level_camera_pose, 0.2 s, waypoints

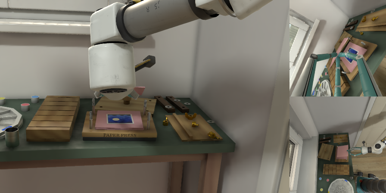R -57 234 808, -3 37 93, 2 93 -37, 0, tips 0 -8 199, 5 3 199, -4 3 199. Base. Camera 380, 2 30 95, 100 -5 0
R486558452497537593502593463000t500500500i500500500m500500500 B500500500

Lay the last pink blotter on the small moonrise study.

R486561451498537593501593463000t500507498i493495497m508494496
